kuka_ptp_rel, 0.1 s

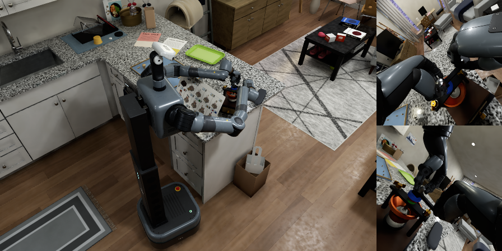R joints 61 27 -60 72 91 -18 -27, 708 109 213, 29 49 -82, 41 71 57, 0, tips 17 37 123, 24 48 123, 6 57 125, -14 43 56. L joints 47 42 -46 97 28 -86 71, 668 177 221, 0 -1 -100, -93 -36 0, 23, tips 20 -26 123, 25 -67 124, 6 -65 124, -13 -40 59. Torso joints 840. Base. Camera -353 -1154 1494, 31 63 -71, 89 -46 -2

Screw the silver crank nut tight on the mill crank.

R: PTP_REL {A1 0.02, A2 0.07, A3 -0.12, A4 0.14, A5 -0.21, A6 0.10, A7 0.29}
L: PTP_REL {A1 0.70, A2 -1.66, A3 -0.05, A4 -1.55, A5 -1.07, A6 -3.13, A7 3.81}
L: GRIP(24.3)
L: SET_ring({ring_x 0.0, ring_y 0.0, ring_z 1.7})
